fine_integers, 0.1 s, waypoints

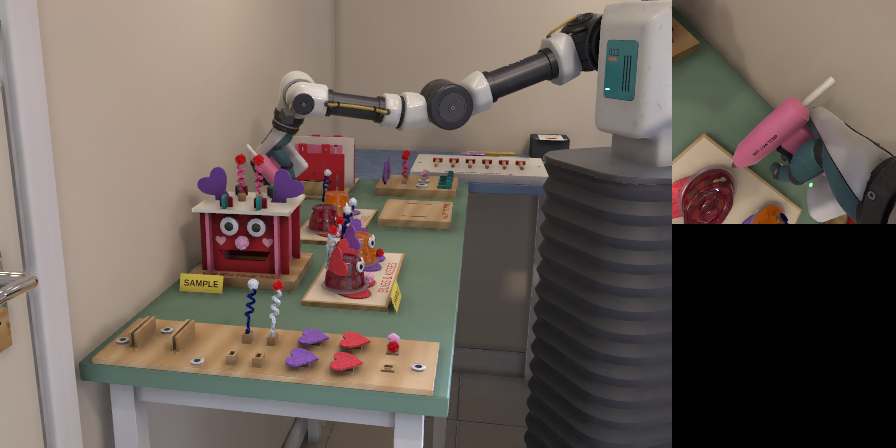R 657 -358 85, -30 1 -96, 88 -39 -28, 0, tips 14 19 124, 19 32 94, 6 33 95, -9 23 73, -18 36 98. Base. Camera 1025 1143 434, -30 -91 -27, -95 32 0
65721,-35811,8492,-24582,-16217,3615,0,1369,1929,12450,1947,3179,9362,579,3304,9507,-869,2309,7310,-1834,3590,9849,0,0,0

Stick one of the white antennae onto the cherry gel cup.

64231,-34300,7384,-24688,-16566,3493,0,1344,2013,12448,1934,3010,9015,741,3306,9400,-915,2370,6549,-1835,3597,9903,-57,-41,-7
